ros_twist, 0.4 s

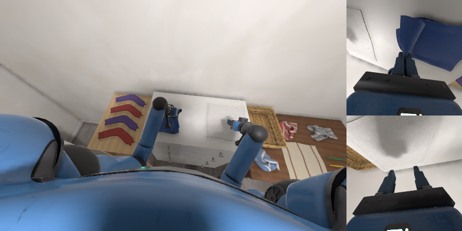R 471 -310 543, 64 1 -77, -1 100 0, 50. L 475 51 503, 23 -33 -91, 7 94 -32, 9. Base. Head 9 59. Camera 97 10 1173, 50 8 -86, 15 -99 0

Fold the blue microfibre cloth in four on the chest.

right_twist: {linear: {x: 0.000, y: 0.000, z: 0.000}, angular: {x: 0.00, y: 0.00, z: 0.00}}
right_gripper: {position: 0.050}
left_twist: {linear: {x: -0.001, y: 0.054, z: 0.007}, angular: {x: -0.25, y: -0.08, z: -0.06}}
left_gripper: {position: 0.004}
cmd_vel: {linear: {x: 0.000, y: 0.000}, angular: {z: 0.000}}
head: {pan: 0.00, tilt: 0.00}
